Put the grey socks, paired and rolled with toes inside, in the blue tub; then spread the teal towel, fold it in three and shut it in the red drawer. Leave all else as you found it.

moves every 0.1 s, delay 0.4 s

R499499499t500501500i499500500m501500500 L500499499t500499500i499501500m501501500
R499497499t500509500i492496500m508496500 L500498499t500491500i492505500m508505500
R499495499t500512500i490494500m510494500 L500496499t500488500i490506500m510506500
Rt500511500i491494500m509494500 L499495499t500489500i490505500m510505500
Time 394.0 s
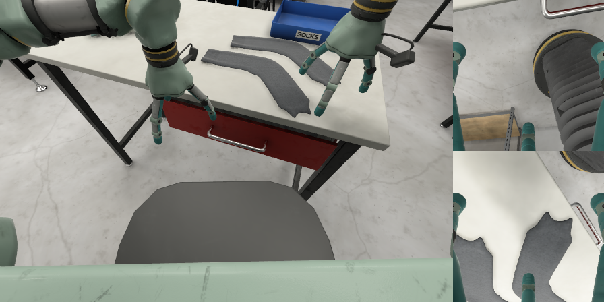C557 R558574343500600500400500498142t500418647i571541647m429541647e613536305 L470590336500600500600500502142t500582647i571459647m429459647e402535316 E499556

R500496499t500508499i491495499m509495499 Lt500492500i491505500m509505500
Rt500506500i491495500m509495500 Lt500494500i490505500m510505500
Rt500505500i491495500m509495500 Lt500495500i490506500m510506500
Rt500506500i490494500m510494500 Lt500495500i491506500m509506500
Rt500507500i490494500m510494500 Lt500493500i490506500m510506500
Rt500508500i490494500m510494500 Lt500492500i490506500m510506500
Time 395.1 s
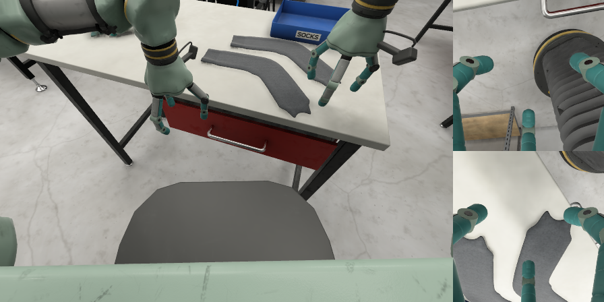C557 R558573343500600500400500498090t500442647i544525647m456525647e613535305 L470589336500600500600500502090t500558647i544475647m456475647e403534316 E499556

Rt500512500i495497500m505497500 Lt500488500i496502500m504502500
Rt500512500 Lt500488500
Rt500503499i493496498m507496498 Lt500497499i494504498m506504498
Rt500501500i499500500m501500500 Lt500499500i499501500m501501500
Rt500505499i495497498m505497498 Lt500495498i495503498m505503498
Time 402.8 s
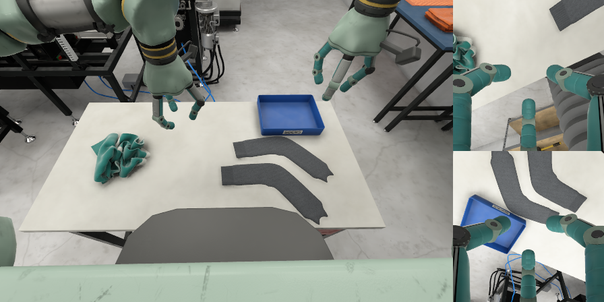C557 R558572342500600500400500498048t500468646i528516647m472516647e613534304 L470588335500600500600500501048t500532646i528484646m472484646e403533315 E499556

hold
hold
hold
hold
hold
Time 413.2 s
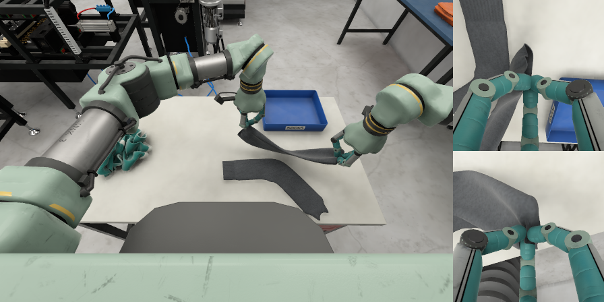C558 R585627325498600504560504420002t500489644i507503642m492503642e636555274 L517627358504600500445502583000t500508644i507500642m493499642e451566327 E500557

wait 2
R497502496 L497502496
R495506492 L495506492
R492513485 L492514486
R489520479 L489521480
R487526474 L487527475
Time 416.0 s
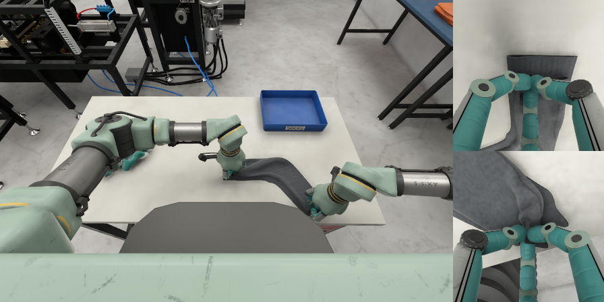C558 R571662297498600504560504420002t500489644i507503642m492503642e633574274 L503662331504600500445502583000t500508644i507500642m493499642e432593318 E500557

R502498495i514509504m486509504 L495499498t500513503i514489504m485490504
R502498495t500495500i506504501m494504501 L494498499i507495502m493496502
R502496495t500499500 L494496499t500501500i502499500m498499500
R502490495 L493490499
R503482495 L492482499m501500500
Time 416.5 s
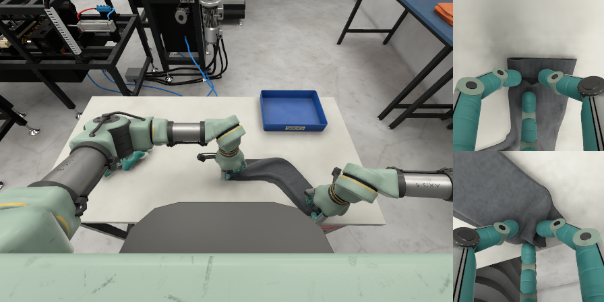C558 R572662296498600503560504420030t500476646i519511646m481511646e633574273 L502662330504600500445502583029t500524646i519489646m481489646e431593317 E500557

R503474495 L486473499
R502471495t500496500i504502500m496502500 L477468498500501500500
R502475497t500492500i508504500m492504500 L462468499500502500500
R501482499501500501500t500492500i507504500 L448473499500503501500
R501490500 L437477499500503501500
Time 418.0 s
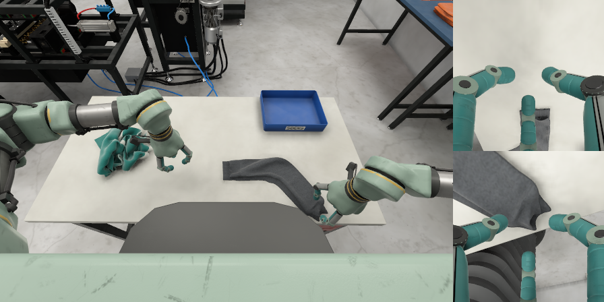C558 R575650295496600505559507420054t500465647i530517647m470517646e638566266 L454641331502600500452501588036t500526647i523487646m478487647e389574307 E500557

R502497501501500500500 L435484499
R502497501 L447486499500503501500
R502498501501500501500 L461490499
R501498500 L477493499
hold
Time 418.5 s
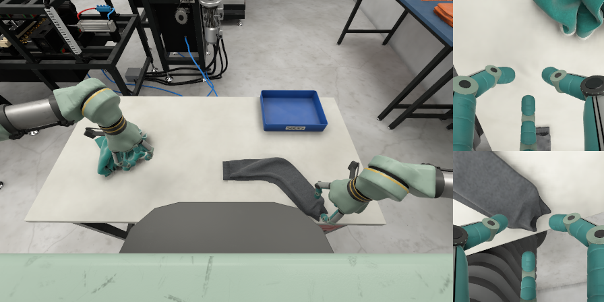C558 R576649296495600507559509420054t500465647i530517647m470517646e639565264 L425635331501600500457500590036t500526647i523487646m478487647e371565290 E500557

R500499499500500500500
hold
hold
hold
hold
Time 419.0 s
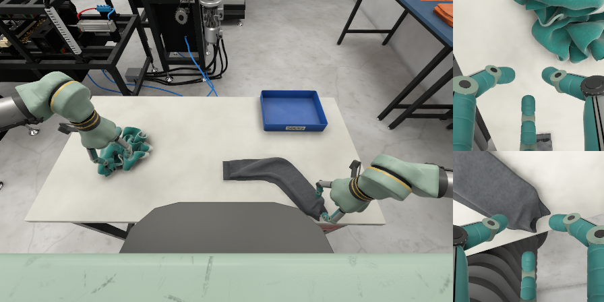C558 R577649296494599508559510420054t500465647i530517647m470517646e639565263 L413631331500600500458500591036t500526647i523487646m478487647e365560281 E500557

hold
L501500499
hold
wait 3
R500503499
R500508499
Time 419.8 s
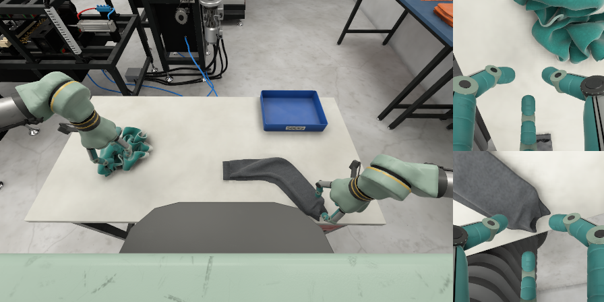C558 R577649296494600508559510420054t500465647i530517647m470517646e639565263 L413632331500600500458500591036t500526647i523487646m478487647e365560281 E500557

R500516499
R500522500
R500527500
R500528500
R499524500
R500517500501500500500e496506508
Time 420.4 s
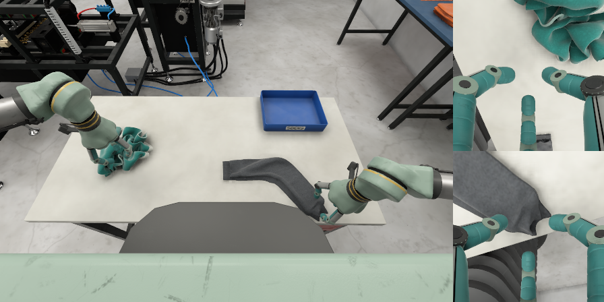C558 R577651296494600508559510420054t500465647i530517647m470517646e639566264 L413632331500600500458500591036t500526647i523487646m478487647e365560281 E500557

R500510500e498502506
Re498501504
L500498499
hold
hold
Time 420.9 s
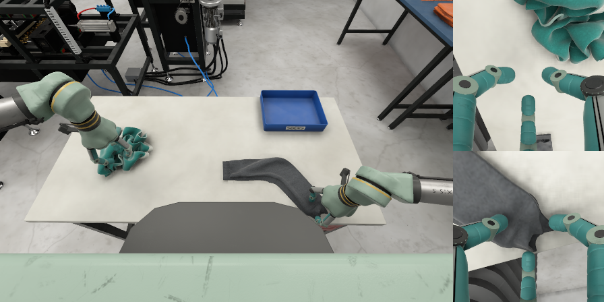C558 R576662297494600508559510420054t500465647i530517647m470517646e637571266 L413632331500600500458500591036t500526647i523487646m478487647e365560281 E500557

hold
R500500499
R499502499t500503500i498499500m502499500
R499503500t500510498i488493497m511494497
R499503501t500519493i477487490m523487491
R499502501t500527488i467481481m532482482
R498500501t500523490i474485484m526485485
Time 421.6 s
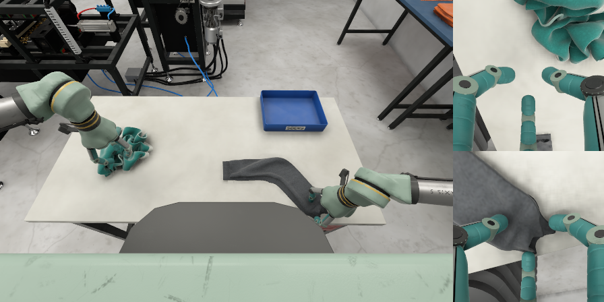C558 R577663297494599508559510420054t500465647i530517647m470517646e637571267 L413632331500600500458500591036t500526647i523487646m478487647e365560281 E500557

R498499501t500513496i486492494m514492494
R498500501t500507499i491496498m509495498
R498501502i492497498m508495497
R498502502t500507498i493497498m507496498
R498502502t500506499i495498500m505497499
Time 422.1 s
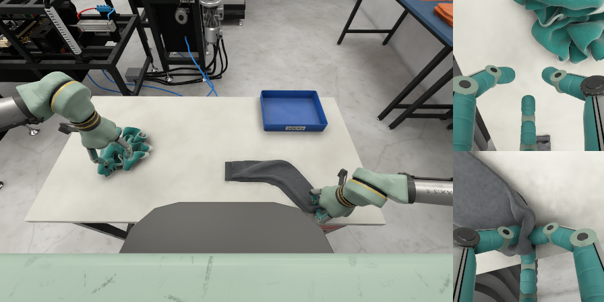C558 R576664297494599508559510420005t500487640i508503637m491505638e636572268 L413632331500600500458500591036t500526647i523487646m478487647e365560281 E500557

Ri497499501m504498500
R499501502t500503500i500500502m501499501
R499502502t500499502i505503503m495502503
R498502502t500504500i497498499m503497499
Rt500511496i488493493m512492493
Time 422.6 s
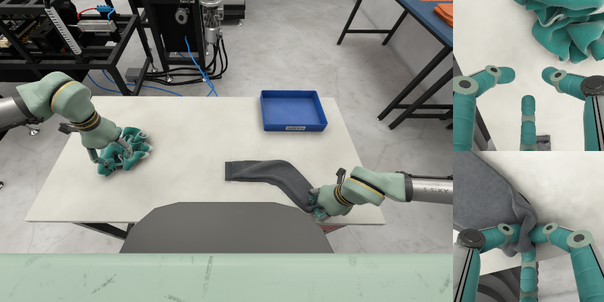C558 R575664299494599508559510420006t500487643i508504641m491505642e636572269 L413632331500600500458500591036t500526647i523487646m478487647e365560281 E500557

R499501501t500518490i478486484m522486484
R499501501t500520488i476485481m524485481
R498501502
Ri476485481
R499502501
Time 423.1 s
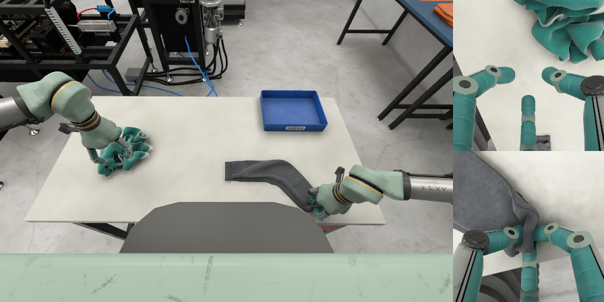C558 R575664300494599509559510420006t500490644i509506643m490507643e636573270 L413632331500600500458500591036t500526647i523487646m478487647e365560281 E500557

hold
hold
R499495501498500499500
R497490503495500497500
R493482509491500493500
R490475515486500490500
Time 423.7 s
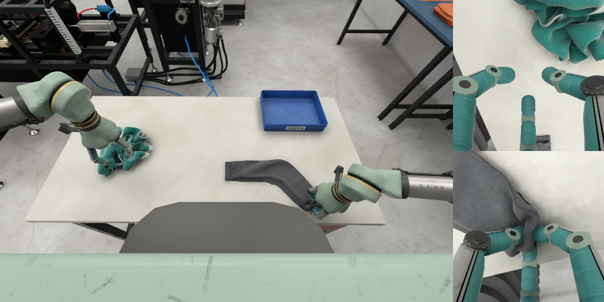C558 R574664300494599508559510420004t500492643i508506643m491507643e635573271 L413632331500600500458500591036t500526647i523487646m478487647e365560281 E500557

R485476522482500487500m524485481
R481481528479500485500
R478493530479500484500
R479503529481500486500
R483509522486500489500t500512493i484489488m517489488
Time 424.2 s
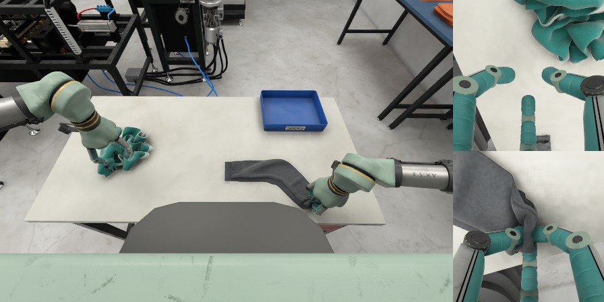C558 R573661302498600502559503419004t500492644i508506643m491507643e632572278 L413632331500600500458500591036t500526647i523487646m478487647e364560281 E500557

R489510514491500493500t500498499i498497498m503497498
R494507507495500496500t500489503i509504503m492503503
R497504503t500487503i511505503m490504503
R499502502t500489503i512506504m489505504
R499501502501500500500t500495501i506503502m494503502
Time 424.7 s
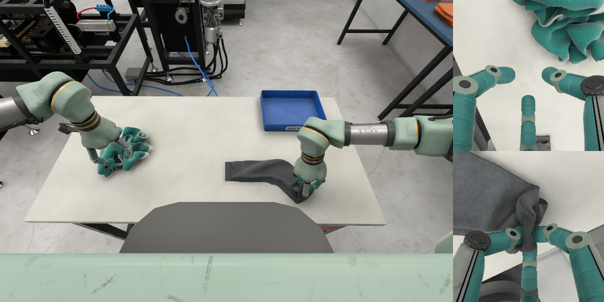C558 R567657312517595476556470423003t500492643i508506643m491507643e614573301 L413632331500600500458500591036t500526647i523487646m478487647e365560281 E500557

R497500504503500502500t500499500i501501500m499501500
R494499507505500504500t500501500m501500500
R491498512509500506500
R489497516511500508500t500501500
R488493517512500509500
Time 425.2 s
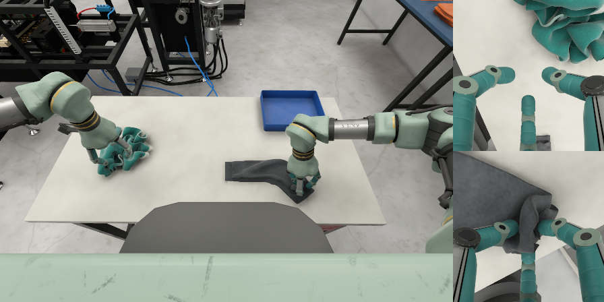C558 R564660315522593470555463425028t500478647i519511647m481511647e609574306 L413632331500600500458500591036t500526647i523487646m478487647e365560281 E500557

R489487515511500508500
R494479507510501507500
R502474497509502506500t500496500i504502500m496502500
R513475482510503507500t500487500i511506500m489506500
R521478471512504508500
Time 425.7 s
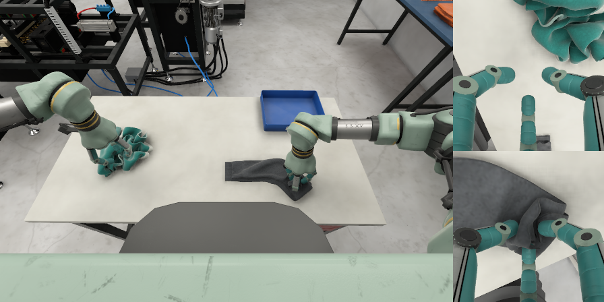C558 R560659320515597480557475422027t500479647i518511646m482511647e610574304 L413632331500600500458500591036t500526647i523487646m478487647e365560281 E500557

R522484469511503508500
R518489473509503507500
R511494483
hold
R502499497
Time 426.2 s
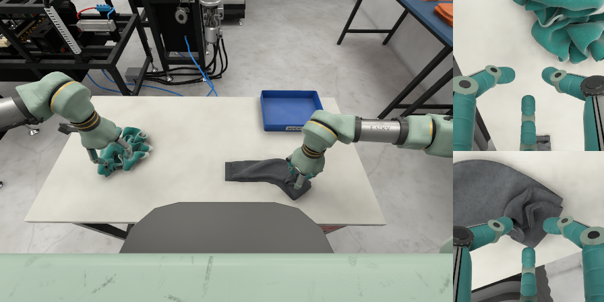C558 R562651319505600494557492418045t500469647i526515646m474515647e621571295 L413632331500600500458500591036t500526647i523487646m478487647e365560280 E500557

hold
hold
hold
hold
hold
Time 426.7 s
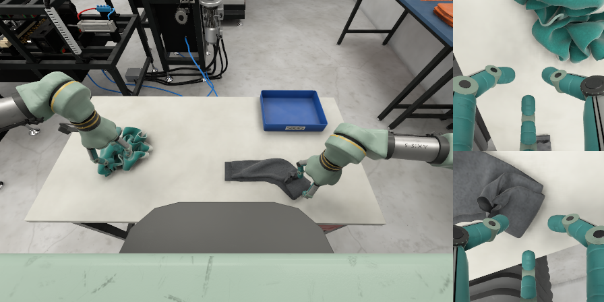C558 R566649313499600502555503416052t500466647i529517646m471517647e628569285 L413632331500600500458500591036t500526647i523487646m478487647e364560281 E500557

R501499498
hold
hold
hold
R499506501501499500500
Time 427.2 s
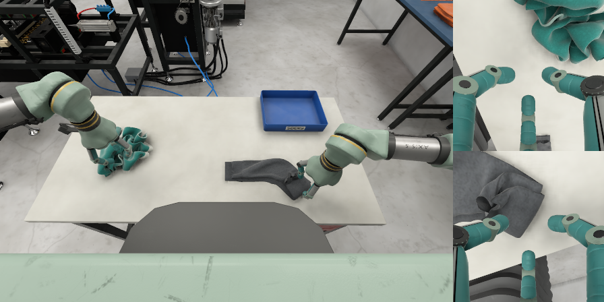C558 R566649312499600502554502416052t500466647i529517646m471517647e629569285 L413632331500600500458500591036t500526647i523487646m478487647e365560281 E500557

R497515504501498500500
R495526507501497500500
R495532508501497501500
R496530505
R498523502
R499513500
R500506499
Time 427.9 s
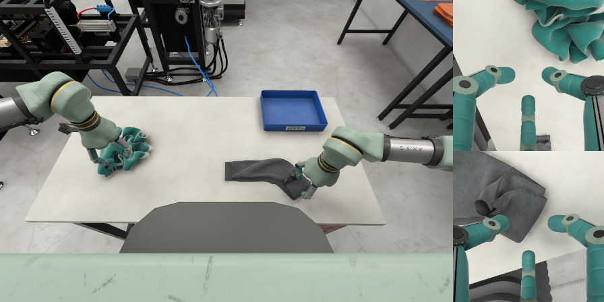C558 R565653314499600503556503417052t500466647i529517646m471517647e628571286 L413632331500600500458500591036t500526647i523487646m478487647e365560281 E500557

hold
hold
hold
hold
hold
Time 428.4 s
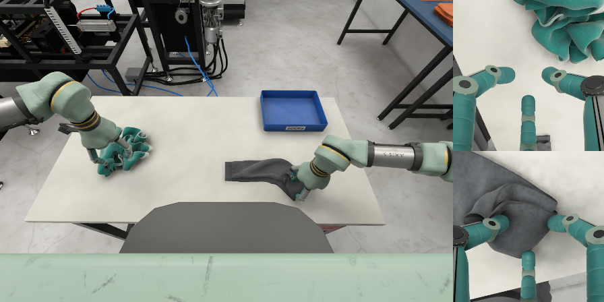C558 R564662315498600503557504418051t500466647i529517646m471517647e625577286 L413632331500600500458500591036t500526647i523487646m478487647e365560281 E500557

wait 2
R500500500
R500502500
R500504500
R500505499
R500505499t500503499i496497499m505497498
R500504500t500512497i486491495m516491494
R500502500t500520493i475486489m526485488
R500502500t500525489i471483483m529483483
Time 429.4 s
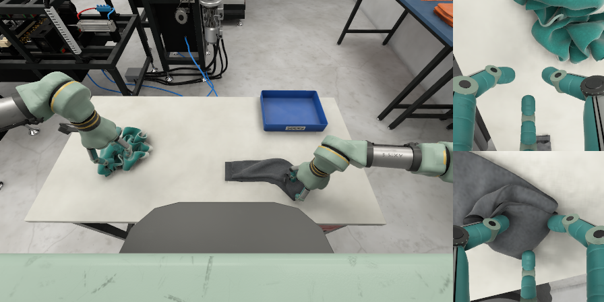C558 R564662315498600503557504418051t500466646i529517646m471517647e625577287 L413632331500600500458500591036t500526647i523487646m478487647e365560281 E500557

R500501500t500521491i477487486m523487486
R499501500t500513495i486492493m514492493
R499501501t500513495i485492492m516492492
R498502501t500513494i484491491m516491491
Rt500516492i481490488m519489488
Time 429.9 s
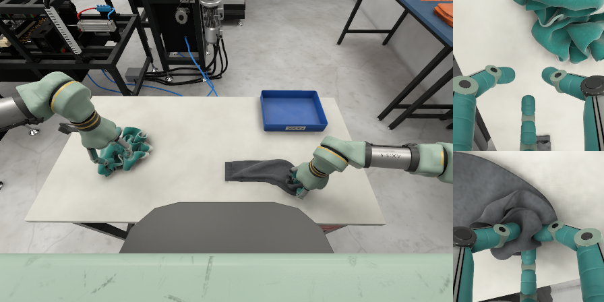C558 R564663316497600503557504418010t500483641i510505639m491505638e625578287 L413632331500600500458500591036t500526647i523487646m478487647e365560281 E500557

R498502501t500515493i483491490m517490490
R499502501t500517491i480489487m520489487
R499502501t500518491i479488486m521488486
R499502501t500518490i479488485m521487485
R499502501
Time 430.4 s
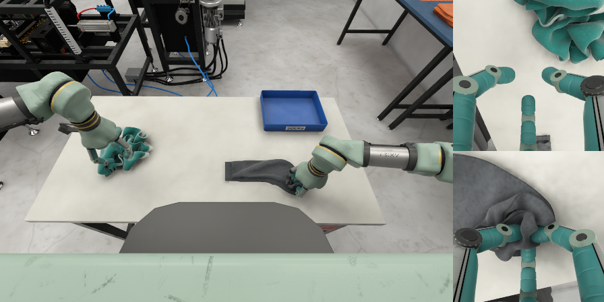C558 R564664317498600503557504418007t500486642i509505640m492505640e624578288 L413632331500600500458500591036t500526647i523487646m478487647e365560281 E500557

R499503501t500518490i478487484m522486484
R499502501
R499502501
R499502502t500519489m522486483
hold
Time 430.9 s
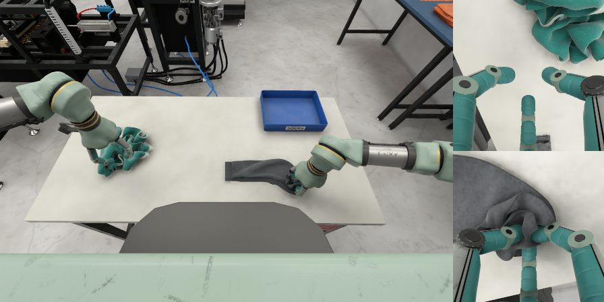C558 R563663317498600503557504418006t500487643i509505642m492506642e624578288 L413632331500600500458500591036t500526647i523487646m478487647e365560281 E500557

hold
hold
hold
R499495500498499498500
R497490502495497496500
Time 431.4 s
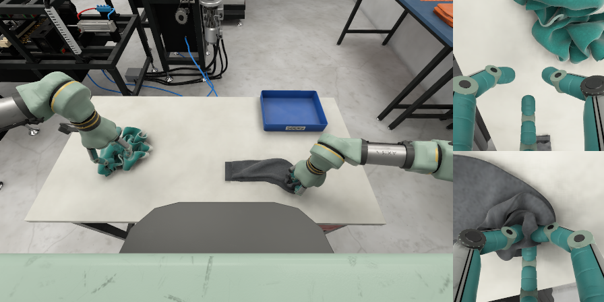C558 R563663318498600503557504418006t500488643i509505642m492506642e623578289 L413632331500600500458500591036t500526647i523487646m478487647e365560281 E500557

R494482506490495492500
R491474509486493488500i477487483m523486483
R488470513481491483500
R485471516477489479500
R483475517475487477500t500520488i477487482m523486482
R482479518476485476500
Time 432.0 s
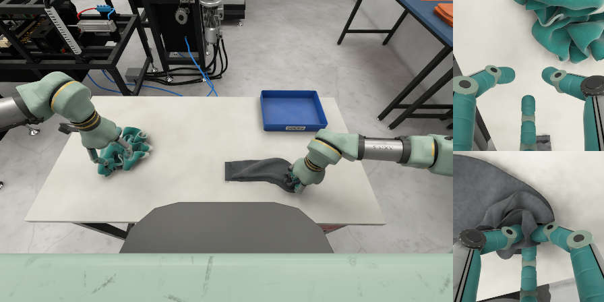C558 R562661319501600499559498419006t500487643i509505642m492505642e621577292 L413632331500600500458500591036t500526647i523487646m478487647e365560281 E500557

R481487518479481476500
R481494518483476478500
R480502517487472480500
R480508516490470483500m524486481
R480513514493471487500
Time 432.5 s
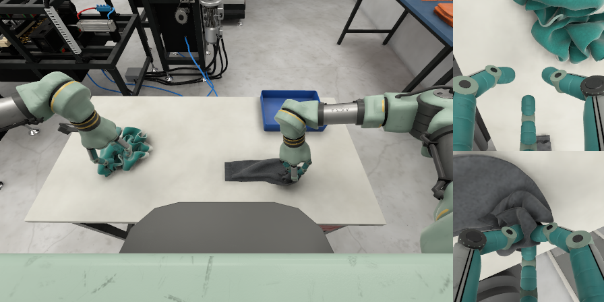C558 R558652323526593474565464433005t500488643i508505643m492505643e599568314 L413632331500600500458500591036t500526647i523487646m478487647e365560281 E500557

R480516512496473491500
R482516509498478495500
R485514506499482497500t500519489m524486482
R490509504500488499500t500511493i486491489m516491489
R494505502t500496500i502500499m499501499
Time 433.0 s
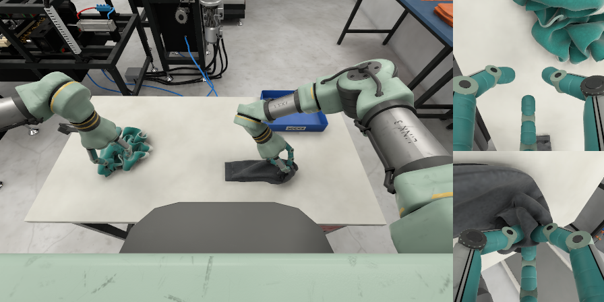C558 R551651330561574472567433468005t500488643i508505643m492505643e566566326 L413632331500600500458500591036t500526647i523487646m478487647e365560280 E500557

Rt500486503i515507503m486508503
R499500499t500484503i517509504m483510504
R499498499t500486503i517509504m483509504
R498496499t500495501i507504502m493504502
R496490499501500502500i501501500m499501500
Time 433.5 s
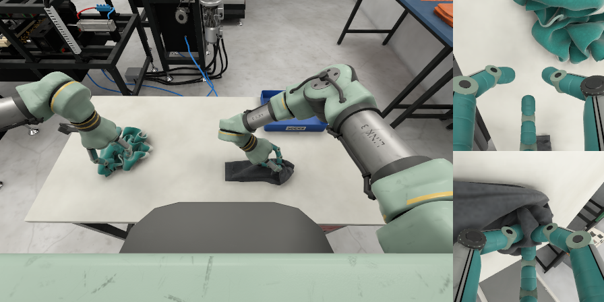C558 R545657334571569487568428488006t500487644i508506643m491505643e554569326 L413632331500600500458500591036t500526647i523487646m478487647e365560281 E500557

R495485499501501504500t500502500
R498479499503504511500m501499500
R504476498505507518500
R512475496507511527500
R519476494509513532500t500496500i503502500m497502500e596489482
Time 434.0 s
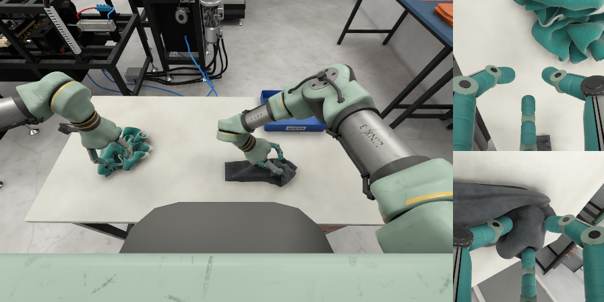C558 R544656335571570488569428489043t500471647i526515647m474515647e553568326 L413632331500600500458500591036t500526647i523487646m478487647e365560280 E500557

R522480493510515532500t500491500i507504500m493504500
R521484492511516530500m493504500
R518490490511517525500
R515495489510517520500
R514498488510517517500
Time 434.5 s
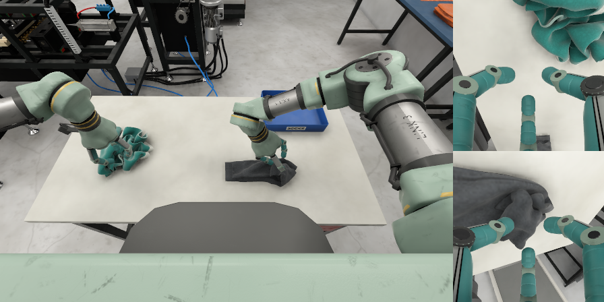C558 R545648334550586488583449477042t500472647i525515647m475514647e575561325 L414632331500600500458500591036t500526647i523487646m478487647e365560280 E500557

R514500487510517515500
R514501487510517515500
R514502487510517515500
R513502487510517515500
R513502488509516514500
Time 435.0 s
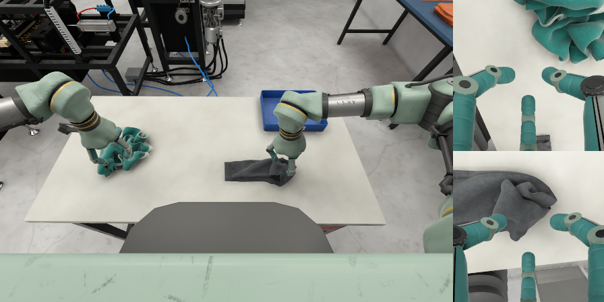C558 R550645331515599495586484452057t500463647i532518647m468518647e604564312 L413632331500600500458500591036t500526647i523487646m478487647e365560280 E500557

R510501490507513511500
R508500492505510508500
hold
R502499497502503503500
hold
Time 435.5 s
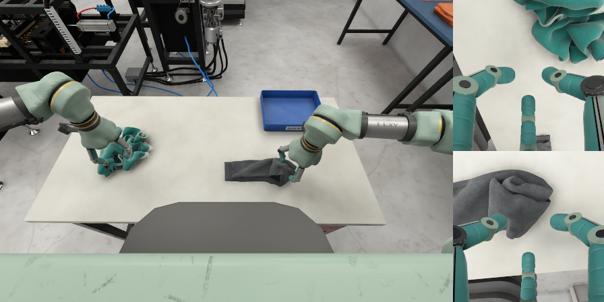C558 R555646326495600508573509433057t500463647i532518647m468518647e620569296 L413632331500600500458500591036t500526647i523487646m478487647e364560281 E500557

hold
hold
hold
R500504499
R500509499
